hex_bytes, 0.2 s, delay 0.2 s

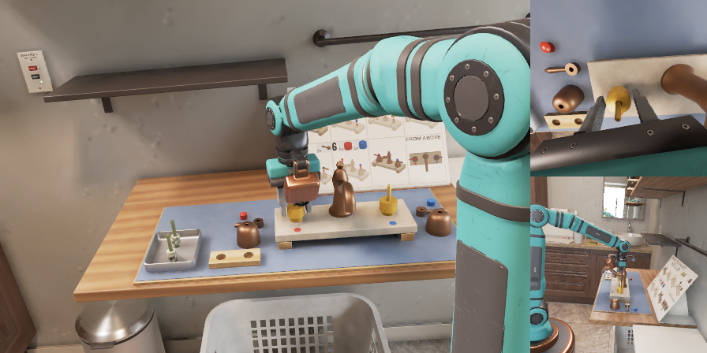R 25 524 901, 0 100 0, 99 0 16, 48. Camera 1364, -4 44 90, 100 9 0

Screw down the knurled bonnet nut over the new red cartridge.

7FE8068058007FE982ED6
